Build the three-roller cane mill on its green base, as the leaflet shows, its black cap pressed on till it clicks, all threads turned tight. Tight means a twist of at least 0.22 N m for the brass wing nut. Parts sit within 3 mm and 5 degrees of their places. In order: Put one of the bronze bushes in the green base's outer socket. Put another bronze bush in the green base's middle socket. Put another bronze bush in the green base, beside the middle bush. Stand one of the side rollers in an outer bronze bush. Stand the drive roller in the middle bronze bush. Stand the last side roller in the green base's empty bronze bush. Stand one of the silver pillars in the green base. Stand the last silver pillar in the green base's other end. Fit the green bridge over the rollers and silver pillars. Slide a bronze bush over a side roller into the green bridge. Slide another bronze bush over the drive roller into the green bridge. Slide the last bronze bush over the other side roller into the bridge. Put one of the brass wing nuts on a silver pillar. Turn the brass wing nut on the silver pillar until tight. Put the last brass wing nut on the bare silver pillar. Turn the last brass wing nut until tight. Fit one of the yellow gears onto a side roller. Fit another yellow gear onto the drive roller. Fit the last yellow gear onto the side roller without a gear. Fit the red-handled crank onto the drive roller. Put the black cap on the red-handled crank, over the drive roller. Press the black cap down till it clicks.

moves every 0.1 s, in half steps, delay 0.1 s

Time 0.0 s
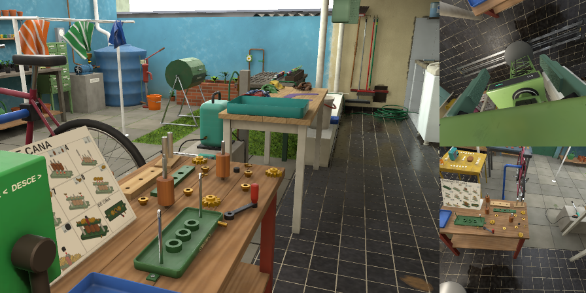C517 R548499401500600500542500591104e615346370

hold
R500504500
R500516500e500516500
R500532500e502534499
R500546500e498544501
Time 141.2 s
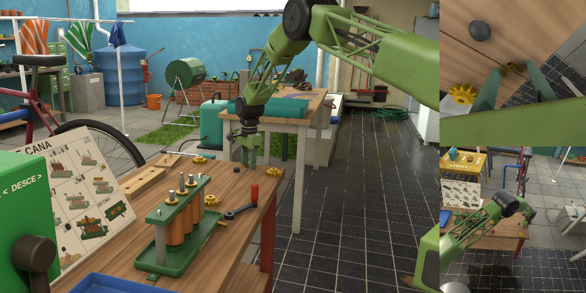C517 R530634612500600500452500588051e565493534

R500500500500500500460
R500500500500500500460
R500500500
hold
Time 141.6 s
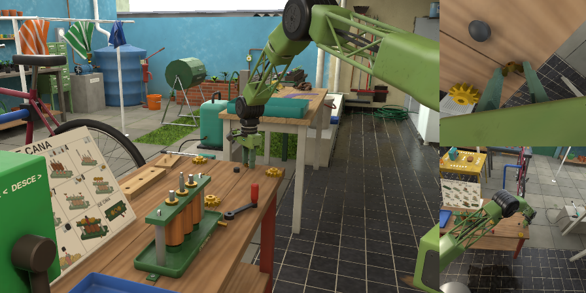C517 R530634612500600500452500588039e565493534

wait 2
R500488500
R500470500
R500444500
R500424500
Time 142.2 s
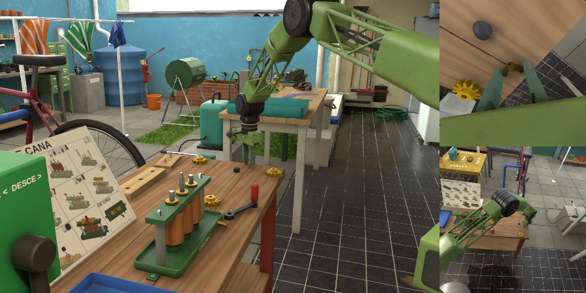C517 R530628612500600500452500588039e565489532

R500410500
R500406500
R500406500
R500406500
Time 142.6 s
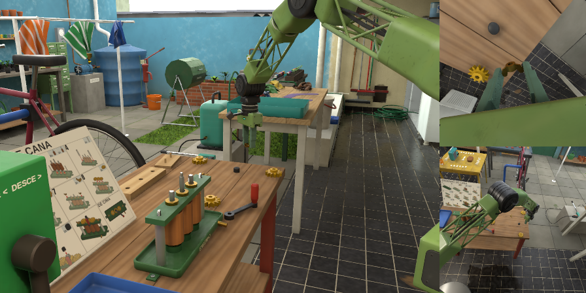C517 R530608612500600500452500588039e567475528

R500416500
R500428500
R498450501
R500470500
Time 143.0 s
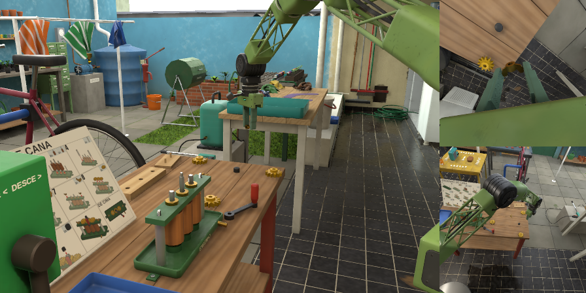C517 R530593612500600500452500588039e569466524

hold
R500496500
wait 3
B500500501
B498504509
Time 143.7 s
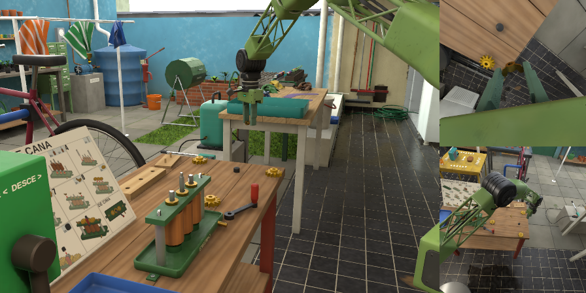C517 R530591612500600500452500588039e569465523

B493513523
B488523540
B485532553
B483537563
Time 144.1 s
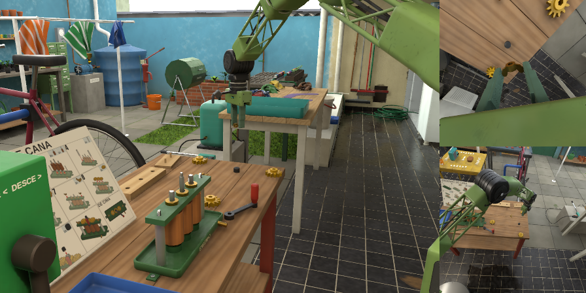C517 R507591594500600500445500583039e550465505

B483541568
B486542568
B489540564
B492535556
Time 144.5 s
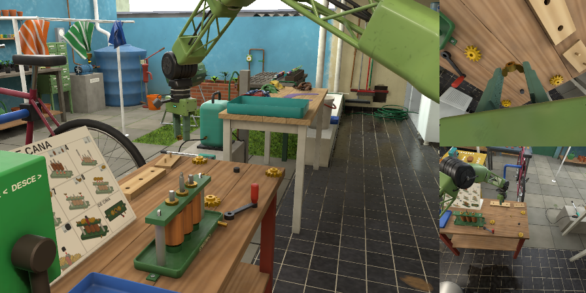C517 R457591545501600500429500571039e517465466

B495528544
B498519529
B500508513
hold
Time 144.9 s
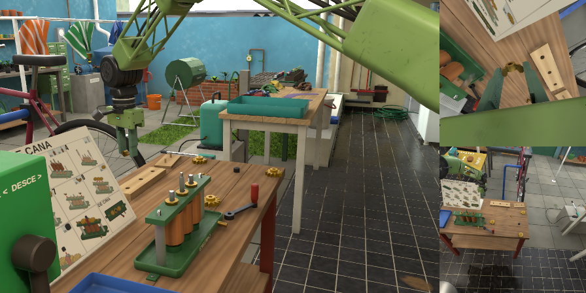C517 R432591512501600501421500562039e502465446

R502500503
hold
hold
hold
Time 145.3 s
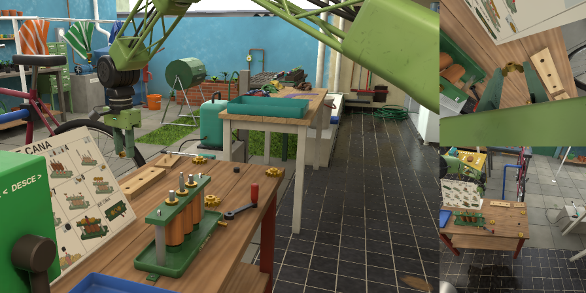C517 R432591513500600500421500562039e503465447

hold
R504496492502500496500
R511494481508502490500
R526496456519504478500
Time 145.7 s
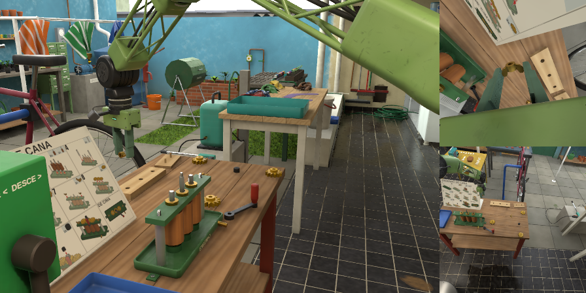C517 R433591512502600501422501562039e503463445

R542502434530506466500
R551502418536506457500
R554500411540508455500
R556500410541508454500
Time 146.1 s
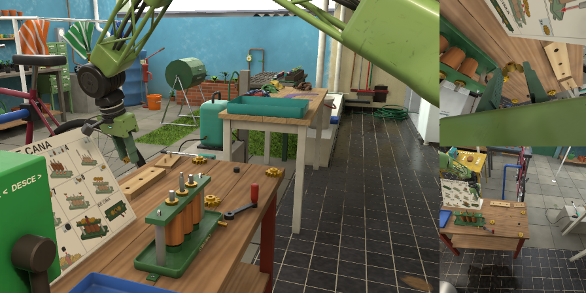C517 R442591497527594522425506566039e494456429

R555496409543506452500
R554494407546506453500
R553492405547506455500
R553490403547506455500
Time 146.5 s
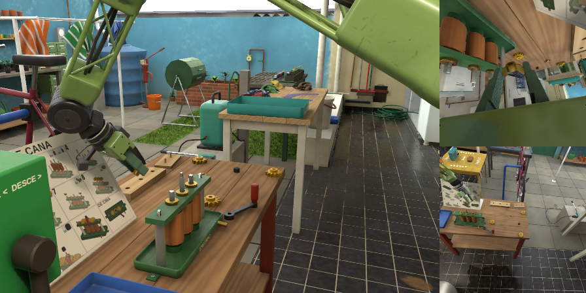C517 R454590478556568547431507572039e482458411

R552490401546506453500
R548490399547504455500
R545488401547504455500
R540488411541504461500
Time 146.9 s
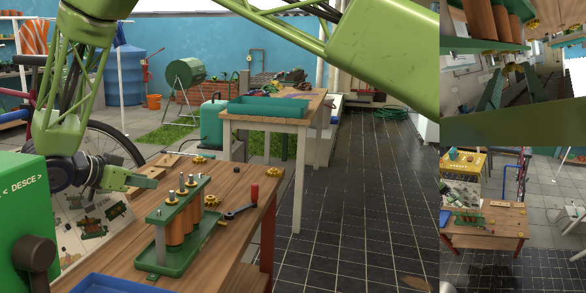C517 R465588457573529562434503575039e469470396

R532496429534502468500
R520504453522502478500
R509514477509502489500
R504514492
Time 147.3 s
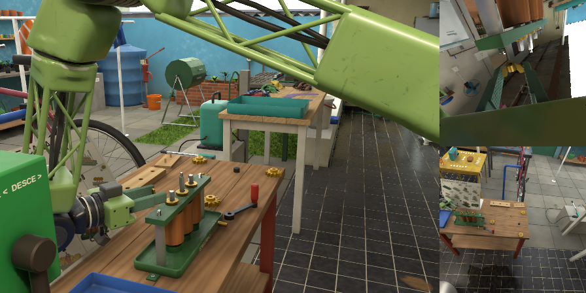C517 R470588444577500564436500577039e462481390

R503504498502500499500
hold
R500500500
hold
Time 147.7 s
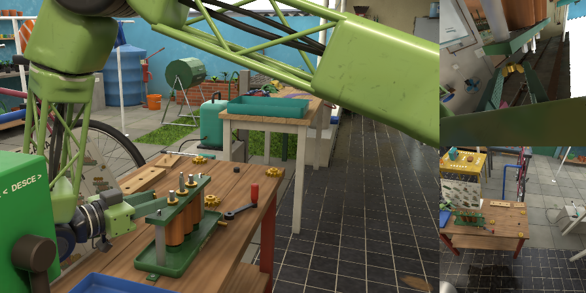C517 R471589443577499564436500577039e462482390

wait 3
R500508500499500503500
R500516500501500504500
R502518499499500503500
R502516499
R500514500
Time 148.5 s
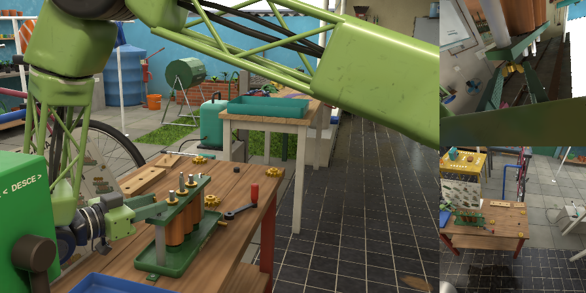C517 R471592443577501564436499577039e461483390

R500512500
R500508500
hold
hold
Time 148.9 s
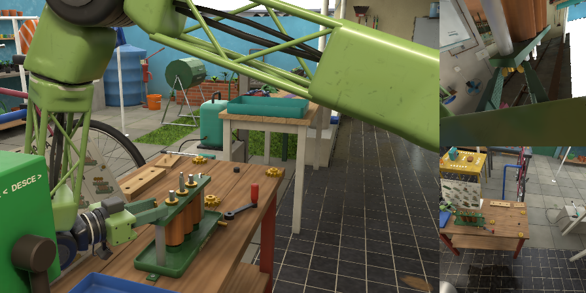C517 R471594443577501564436499577039e461485391

R499500498500500500511
hold
hold
hold
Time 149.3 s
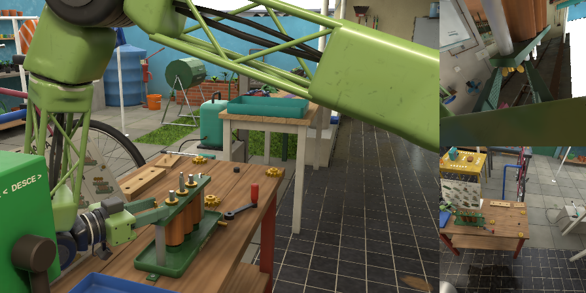C517 R471594443577501564436499577050e461485390

R496500498496500508500
R491502494486500519500
R488502489477500527500
R486504490474500529500
